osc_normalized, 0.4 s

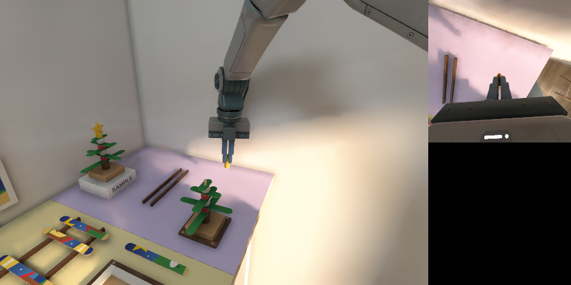R 676 -32 80, 1 1 -100, -47 -88 -1, 5. Camera 167 274 392, 81 -42 -40, -46 -89 1

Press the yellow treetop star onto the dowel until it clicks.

[-0.383, 0.467, 0.328, -0.004, 0.008, -0.366, 1.00]
